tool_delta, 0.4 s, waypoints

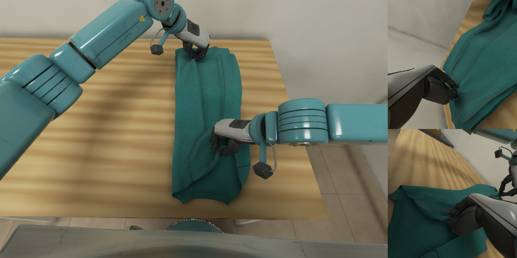R 75 438 189, -7 99 -14, -70 5 71, 0, tips 17 46 122, 23 58 126, 4 51 123. L 0 377 500, -10 92 38, -99 -7 -9, 0, tips 16 -52 120, 23 -59 127, 3 -51 123. Base. Camera 1267, 0 86 51, 100 0 0

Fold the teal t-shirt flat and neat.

R501496499500500500518t498483503i498502499m500511502 L500496499500500500518t499522505i498500498m502490502
